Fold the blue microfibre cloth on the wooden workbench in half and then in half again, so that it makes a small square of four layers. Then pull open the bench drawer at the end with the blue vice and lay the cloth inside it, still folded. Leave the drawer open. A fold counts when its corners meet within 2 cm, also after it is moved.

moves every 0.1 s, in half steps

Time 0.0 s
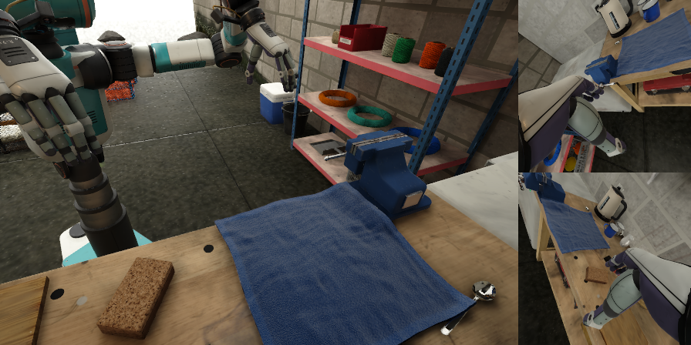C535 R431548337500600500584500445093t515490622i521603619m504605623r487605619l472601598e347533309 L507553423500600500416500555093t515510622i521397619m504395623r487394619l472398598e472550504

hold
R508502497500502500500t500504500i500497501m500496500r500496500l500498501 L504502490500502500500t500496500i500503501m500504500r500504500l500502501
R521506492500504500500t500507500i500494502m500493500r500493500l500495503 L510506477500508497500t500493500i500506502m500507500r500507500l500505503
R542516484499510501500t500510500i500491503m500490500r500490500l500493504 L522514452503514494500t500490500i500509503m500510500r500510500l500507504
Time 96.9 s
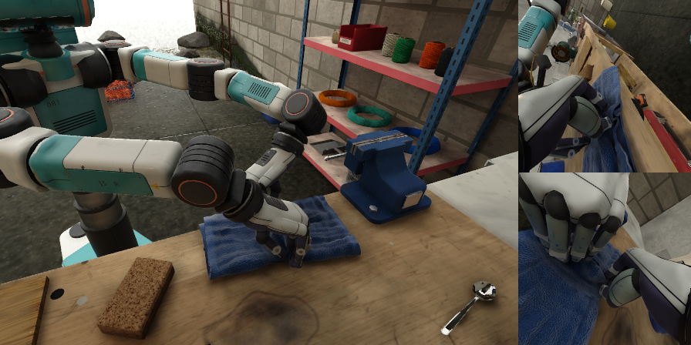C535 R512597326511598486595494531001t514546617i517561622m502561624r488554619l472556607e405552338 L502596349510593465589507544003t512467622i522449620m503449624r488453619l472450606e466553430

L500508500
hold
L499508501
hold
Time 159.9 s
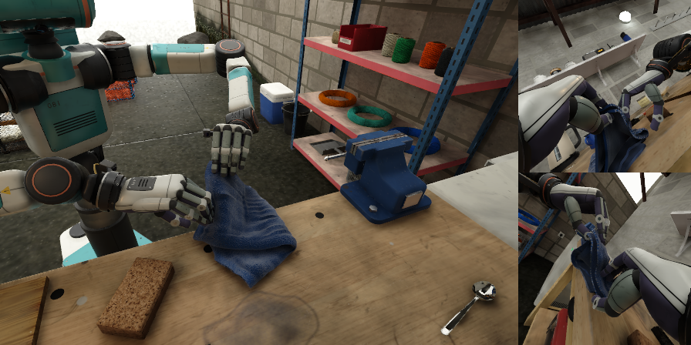C535 R472590342554584506584446508040t515520622i521575623m504575623r488576620l472577607e349565307 L481575358491547412503588547000t516461622i521447621m504451624r487453619l472450606e477553487

R505502512500512494500t500496500i500504500m500504500r500504500l500504499
R511506521500520492500t500492500i500508500m500508500r500508500l500507498
R516506528499528489500t500492501i500508500m500508500r500508500l500507498
R521504527499532486500
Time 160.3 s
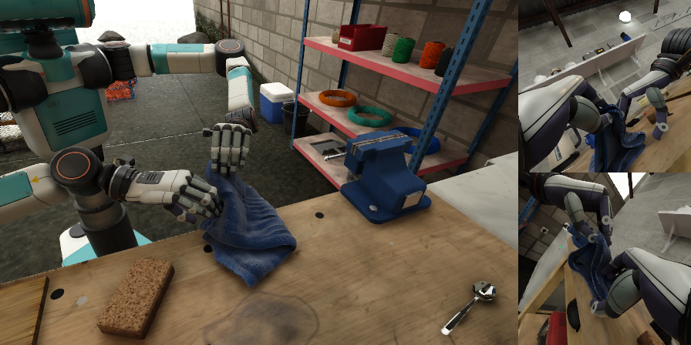C535 R475592347560580496580440494055t515513622i521583623m504583623r488583620l472584606e353576310 L481575358491547412503588547000t516461622i521447621m504451624r487453619l472450606e477553488

R527502524498532485500t500497500 L500498500
R529498518496532486500 L500498500
R529496513497532489500e556538534
R526496507497524492500e547522526 L499500499
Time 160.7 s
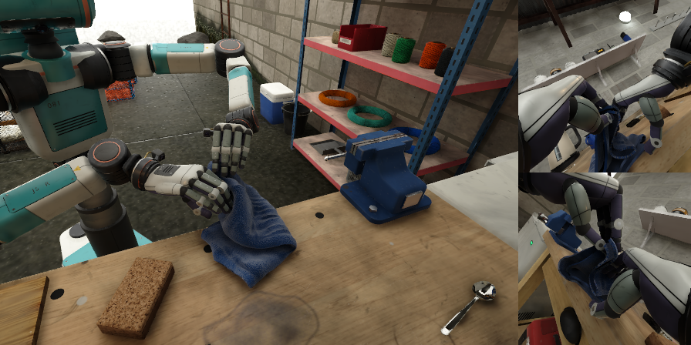C535 R482591350564574480570432477058t515511622i521583623m504584623r488585620l472585605e365588317 L481575358491547412503588547000t516461622i521447621m504451624r487453619l472450606e477553488

R523494504497512494500
R523490499500504497500 Lt505464479i498522490m502513493
R525484496 L494498500t506461475i498523488m502514492
R519482488i500502500
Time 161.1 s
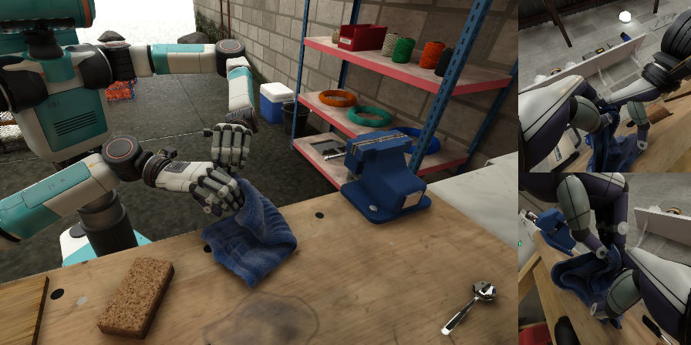C535 R487589348565572477568431475057t515511622i521583623m504584623r488585620l472585605e370589320 L481575358491547412503588547000t516461622i521447621m503451624r487453619l472450606e477553488

R512482481 Lt504467482i498519491m502512494
R506484478 Lt502475488i498515494m501509495
R500484482 Lt502480491i499513495m501508496
R498490490i500499500 L500498500
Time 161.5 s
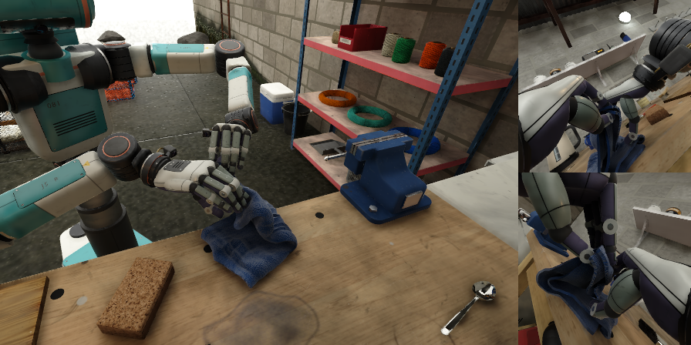C535 R487585344565572477568431475058t515511622i521585623m504584623r488585620l472585605e370586319 L481575358490547412504588547000t518462622i525448620m502452623r487453619l472450606e477553487

Lt500479491
R501500501 L501500501i495512495
R501498501
hold
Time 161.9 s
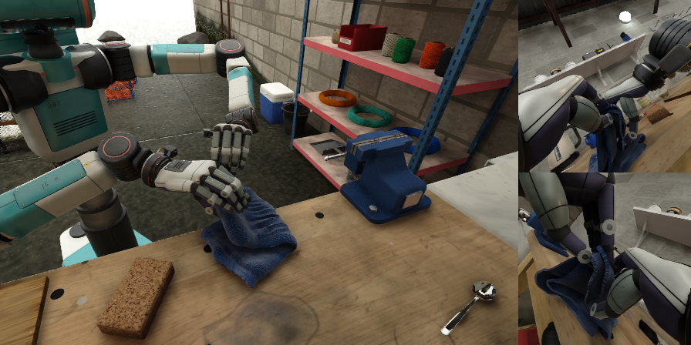C535 R488586344565572477568431475058t515511622i521584623m504584623r488585620l472585605e370586319 L481575358491547412503588547000t517461623i522447621m503452623r487453619l472450606e477553487

Lt501479491
hold
L497498500
R491498498
R477496493
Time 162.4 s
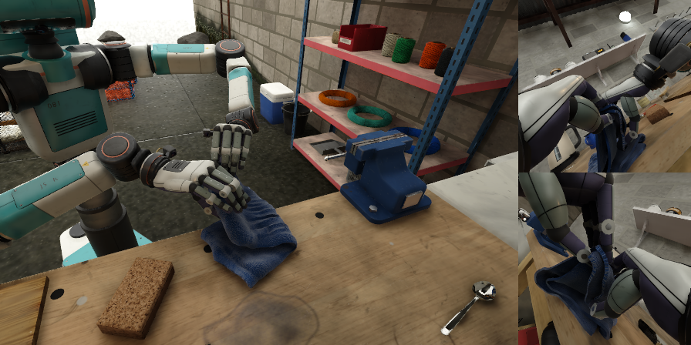C535 R487585344565572477568431475058t515511622i521584623m504584623r488585620l472585605e370586318 L481575358491547412503588547000t516461623i522447621m503452624r487453619l472450606e477553487

R463490491
R451484491e461486481
R454482491504502498500e459488482 L501492499
R466484493514506491500e470502492 L505478497
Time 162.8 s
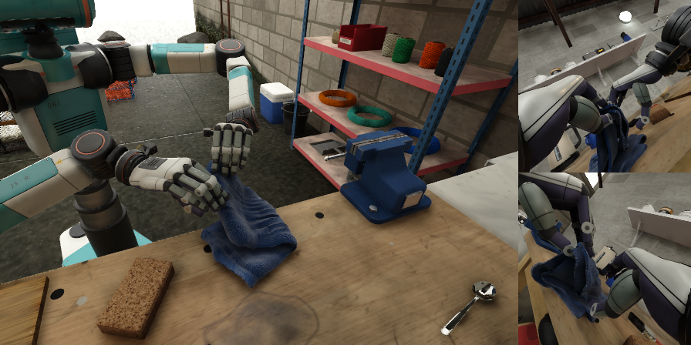C535 R477582342566572478566430472058t515511622i521584623m504584623r488585620l472585605e362584315 L482574358491547412503588547000t516461623i522447621m503452624r487453619l472450606e477553487

R476488497523508486500 L510462495
R481488497528508484500 L515448492
R481486494529508483500 L519436488
R480486495530510481500 L519432488
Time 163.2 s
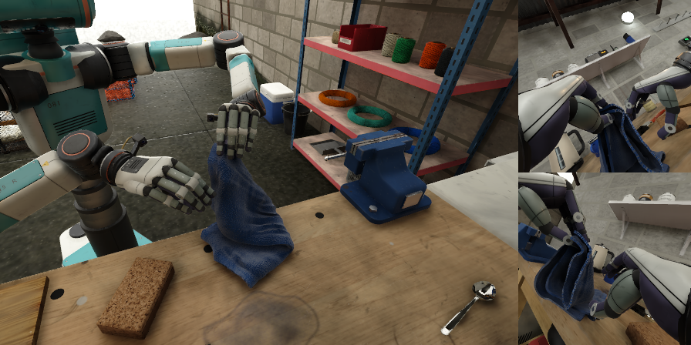C535 R473579341574566489555431453058t515511622i521584623m504584623r488585620l472585605e357588315 L485562356490547412504588547000t516461623i522447621m503452624r487453619l472450606e477546486

R481486497530510481500 L519432491
R484484499529508483500 L521432492e495452488
R483482501530508484500 L519432491e492448485
R483484501532510483500 L518432489
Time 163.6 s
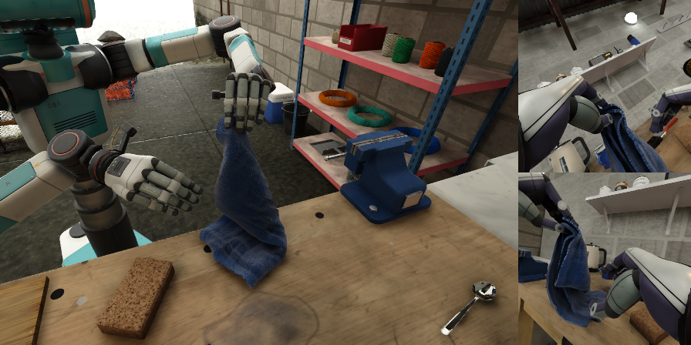C535 R470575341582557498542438434058t515511622i521584623m504584623r488585620l472585605e354594317 L490547353490547412504588547000t516461623i522447621m503452624r487453619l472450606e476536483

R485484502530510481500e495520512 L518440492
R484484499529508483500 L515454495
R484484499529508483500 L508470497
R483486501530510481500 L503488500
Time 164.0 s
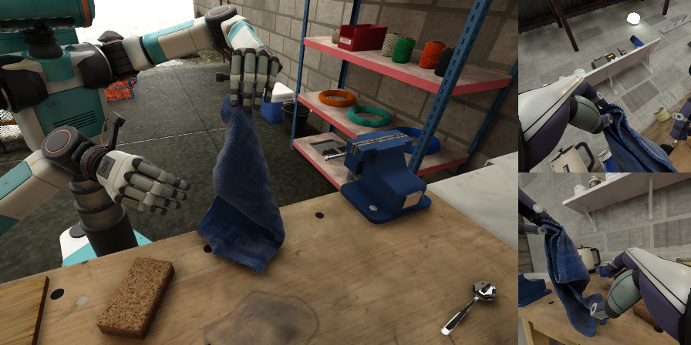C535 R466572341589545505529450418058t515511622i521584623m504584623r488585620l472585605e353599320 L493539352490547412503588547000t516461623i522447621m503452624r487453619l472450606e474529480

R483484501530510481500 L501496501
R484484499529508483500
R486486501523508486500e503516511 L496496502499500499500
R489490501516506491500
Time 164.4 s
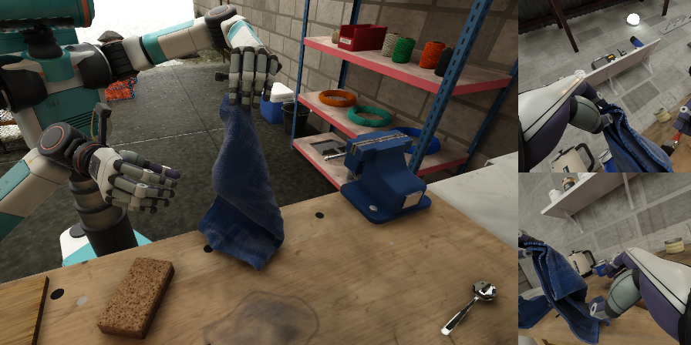C535 R463568341594533506519465408058t515511622i521584623m504584623r488585620l472585605e353604324 L492538352490547412504588547000t516461623i522447621m503452624r487453619l472450606e474529480

R497494503511502494500
hold
hold
hold
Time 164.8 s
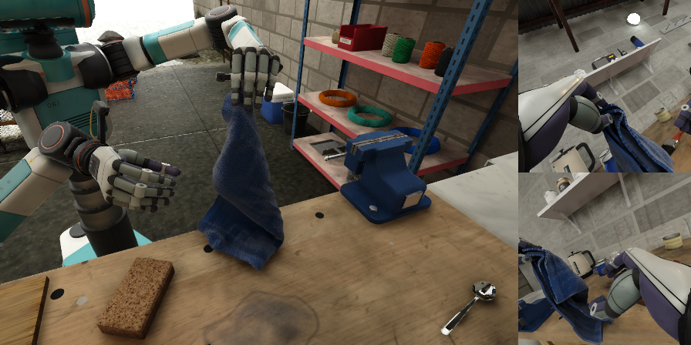C535 R463568341595531507518468407058t515511622i521584623m504584623r488585620l472585605e354605325 L493538352491547412504588547000t516461623i522447621m503452624r487453619l472450606e474529480

hold
hold
R496498499 L496498499
L494498497
hold
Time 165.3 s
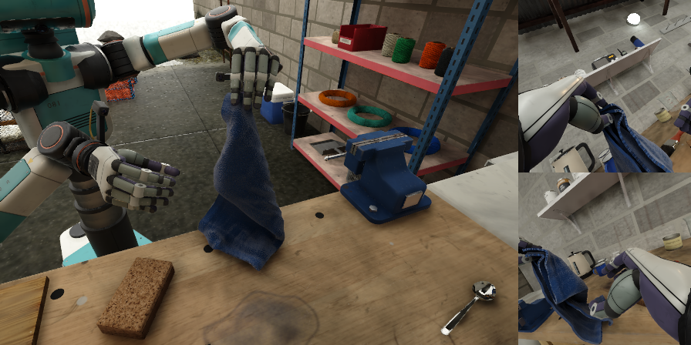C535 R463568341595531507518468407058t515511622i521584623m504584623r488585620l472585605e353605325 L492538352491547412504588547000t516461623i522447621m503452624r487453619l472450606e474529480

hold
hold
hold
hold
